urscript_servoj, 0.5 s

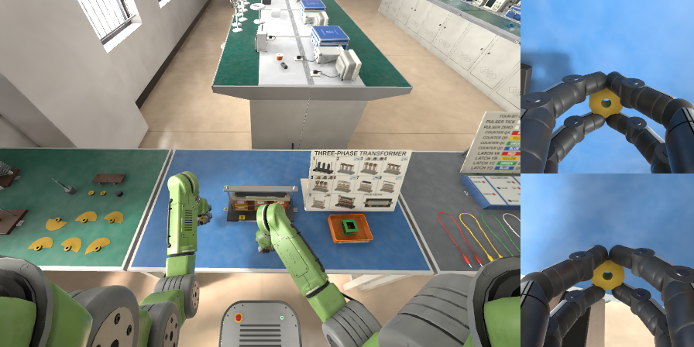R joints -31 -36 64 68 140 117 -115, 356 -33 893, 1 0 -100, 28 -96 0, 0, tips 19 -7 147, 18 10 147, -18 11 148, -18 -10 147. L joints 7 2 13 93 129 136 48, 465 246 899, 1 0 -100, -28 96 0, 0, tips 19 5 146, 18 -7 146, -18 -9 145, -18 7 146. Torso joints 831. Base. Head 0 52. Camera 108 1 1671, 61 0 -79, 0 -100 0
servoj([-0.5418, -0.6356, 1.1224, 1.1852, 2.4502, 2.0461, -2.0012]) # right
rq_move(254) # right
set_thumb([0.019, -0.007, 0.147]) # right
set_index([0.018, 0.010, 0.147]) # right
set_middle([-0.018, 0.011, 0.148]) # right
set_ring([-0.018, -0.010, 0.147]) # right
servoj([0.1273, 0.0327, 0.2205, 1.6186, 2.2546, 2.3721, 0.8405]) # left
rq_move(255) # left
set_thumb([0.019, 0.005, 0.146]) # left
set_index([0.018, -0.007, 0.146]) # left
set_middle([-0.018, -0.009, 0.145]) # left
set_ring([-0.018, 0.007, 0.146]) # left
set_torso([0.831])
set_base([0.000, 0.000, 0.0000])
set_head([-0.0003, 0.9090])

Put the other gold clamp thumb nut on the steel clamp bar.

servoj([-0.4133, -0.6298, 1.4262, 1.0746, 2.2428, 2.3732, -2.3530]) # right
rq_move(255) # right
set_thumb([0.018, 0.006, 0.140]) # right
set_index([0.018, -0.008, 0.139]) # right
set_middle([-0.018, -0.008, 0.138]) # right
set_ring([-0.018, 0.007, 0.139]) # right
servoj([0.0151, -0.1267, 0.6603, 1.5344, 1.8173, 2.8905, 0.9049]) # left
set_thumb([0.018, -0.005, 0.141]) # left
set_index([0.018, 0.009, 0.139]) # left
set_middle([-0.018, 0.004, 0.139]) # left
set_ring([-0.018, -0.008, 0.139]) # left
